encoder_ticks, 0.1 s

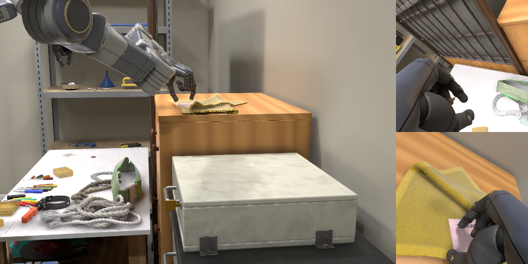R joints -8 69 -52 54 4 -102 93, 655 -38 1078, 19 0 -98, 60 -79 12, 21, tips 15 22 124, 15 72 126, 6 43 74, -10 40 66, -21 39 60. L joints 81 87 -70 102 72 -69 26, 512 391 1185, 14 1 -99, -99 -9 -14, 4, tips 15 -33 124, 16 -60 125, 6 -43 75, -10 -40 66, -21 -39 60. Torso joints 675. Camera -420 -944 1236, 77 61 -19, 62 -79 0
1955,2837,1458,2659,2090,889,3110,21,15,22,124,15,72,126,6,43,74,-10,40,66,-21,39,60,2968,3033,1256,3205,2865,1259,2338,4,15,-33,124,16,-60,125,6,-43,75,-10,-40,66,-21,-39,60,675

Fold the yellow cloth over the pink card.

1928,2862,1510,2568,2111,887,3163,21,15,22,125,15,72,125,6,43,75,-10,40,66,-21,39,59,2968,3034,1257,3205,2866,1259,2338,4,15,-33,124,15,-61,125,6,-43,74,-10,-40,66,-22,-39,60,675
